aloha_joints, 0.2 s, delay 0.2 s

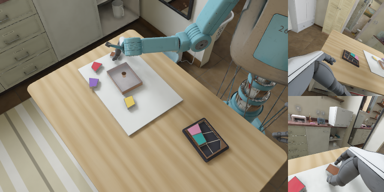R joints 11 12 44 90 -41 -95 121, 232 -655 856, 15 -48 -87, -95 -30 0, 26, tips 15 18 125, 15 76 126, 6 44 74. L joints -1 45 -31 132 47 -47 73, 308 70 939, -21 -85 -49, -93 2 36, 96, tips 15 12 123, 21 -106 124, 4 -106 125. Torso joints 373. Base. Camera 879 -169 1667, -50 -26 -82, -46 89 0
[-0.021, 0.786, -0.542, 2.299, 0.816, -0.812, 1.278, 1.00, 0.015, 0.012, 0.123, 0.021, -0.106, 0.124, 0.004, -0.106, 0.125, 0.185, 0.215, 0.763, 1.562, -0.724, -1.659, 2.121, 0.28, 0.015, 0.018, 0.125, 0.015, 0.076, 0.126, 0.006, 0.044, 0.074, 0.373, 0.000, 0.000, 0.000]

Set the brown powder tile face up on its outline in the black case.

[-0.021, 0.785, -0.543, 2.298, 0.816, -0.811, 1.277, 1.00, 0.015, 0.012, 0.123, 0.021, -0.106, 0.124, 0.004, -0.106, 0.125, 0.178, 0.216, 0.759, 1.559, -0.717, -1.659, 2.128, 0.22, 0.015, 0.022, 0.125, 0.015, 0.070, 0.126, 0.006, 0.044, 0.073, 0.373, 0.000, 0.000, 0.000]
